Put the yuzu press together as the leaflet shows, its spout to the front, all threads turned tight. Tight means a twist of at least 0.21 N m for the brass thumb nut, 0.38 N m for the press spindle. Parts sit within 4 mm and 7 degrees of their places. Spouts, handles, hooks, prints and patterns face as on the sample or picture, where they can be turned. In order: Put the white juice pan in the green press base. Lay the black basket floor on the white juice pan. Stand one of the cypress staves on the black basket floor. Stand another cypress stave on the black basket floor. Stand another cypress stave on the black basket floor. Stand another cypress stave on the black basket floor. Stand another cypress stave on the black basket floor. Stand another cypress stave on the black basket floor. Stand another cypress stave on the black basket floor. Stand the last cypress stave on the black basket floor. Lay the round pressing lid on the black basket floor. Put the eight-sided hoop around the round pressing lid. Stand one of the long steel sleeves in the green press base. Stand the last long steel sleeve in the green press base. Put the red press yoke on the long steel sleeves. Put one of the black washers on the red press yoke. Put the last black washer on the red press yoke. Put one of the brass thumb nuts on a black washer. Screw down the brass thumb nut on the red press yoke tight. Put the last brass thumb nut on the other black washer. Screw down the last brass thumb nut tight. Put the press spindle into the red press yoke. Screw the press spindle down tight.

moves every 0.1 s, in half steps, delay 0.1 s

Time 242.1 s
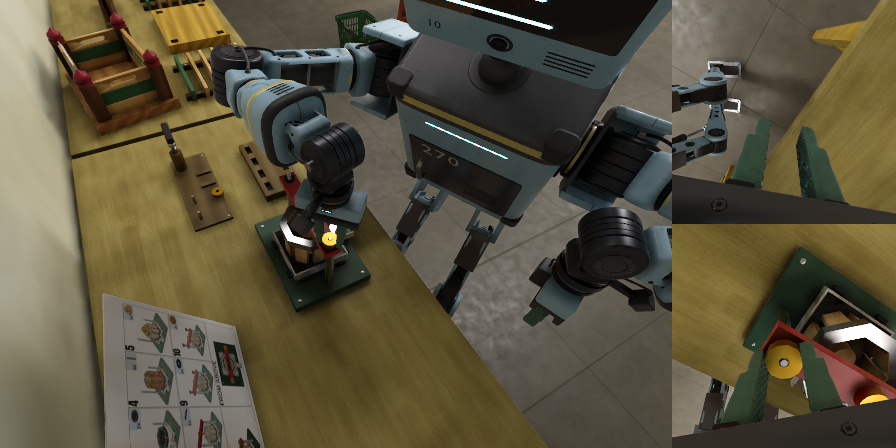C552 R500644351500600500405500531028e456598413 L590651317501600500431500427024e665594299

hold
hold
R500500500500504500516
hold
hold
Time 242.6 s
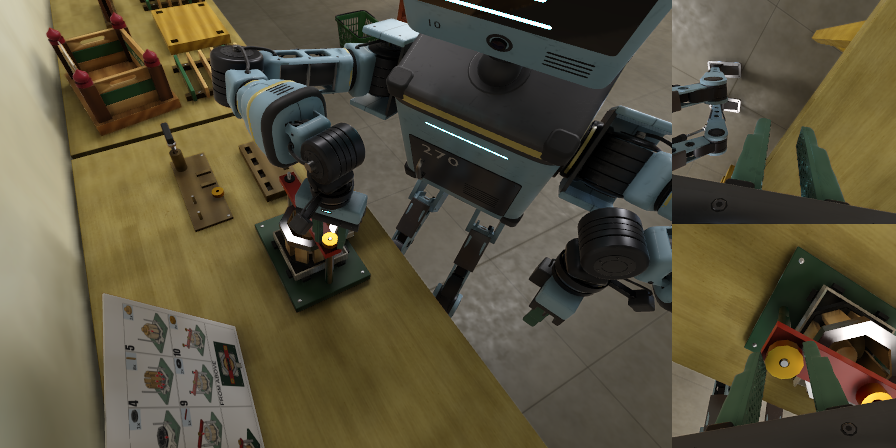C552 R500644351500600500406500535041e456598413 L590651317501600500431500427024e665594299

hold
hold
hold
R500480500
R496464504500502500504
R480468516500510500500
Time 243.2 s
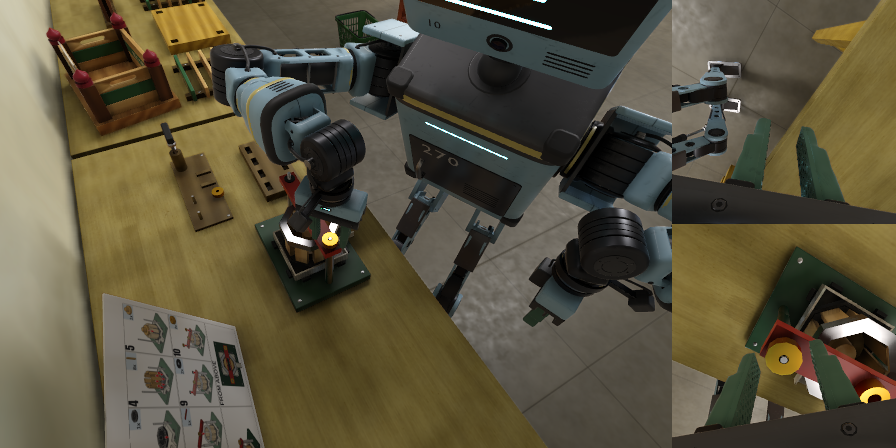C552 R500641351500600499406500535046e456597413 L590651317501600500431500427024e665594299

R461484534500522500500
R443494550500530500500e472500570
R433502560500536500500e470502585
R429506561500538500500e473510588 L500498500
R429508561500538500500e479512588
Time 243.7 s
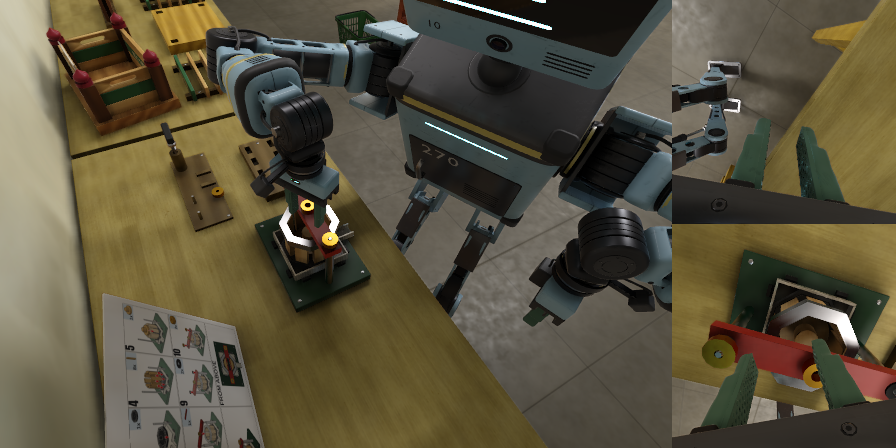C552 R487638363500600499418500557048e451596427 L590651317500600500431500427024e665594299

R429514561500538500500
R428522564500538500500
R428530564500538500500
R428536564501538501500
R429542561501538501500
